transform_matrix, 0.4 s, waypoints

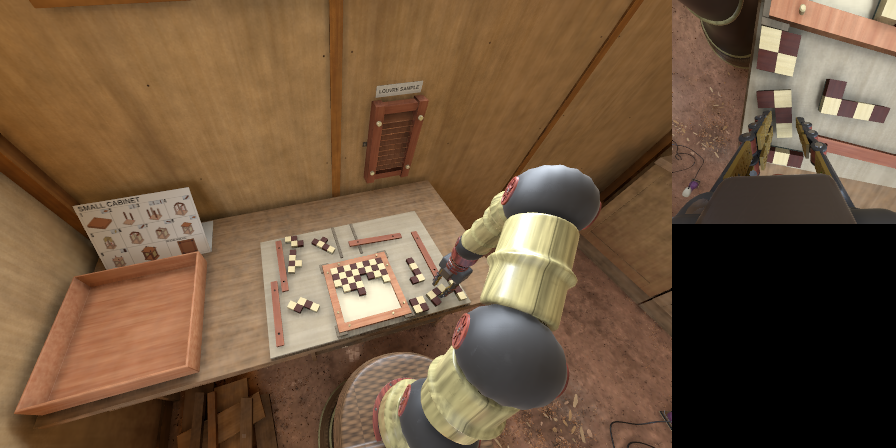R 404 -304 55, 0 1 -100, 94 35 0, 38. Base. Camera 52 174 970, 62 -11 -77, -18 -98 0
matrix: -0.351 0.936 -0.002 0.404 0.936 0.351 0.006 -0.304 0.006 0.000 -1.000 0.055; gripper: 0.038
base: 0.000 0.000 0.000

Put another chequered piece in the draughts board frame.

matrix: -0.352 0.936 0.000 0.404 0.936 0.352 0.002 -0.304 0.002 0.001 -1.000 0.044; gripper: 0.017
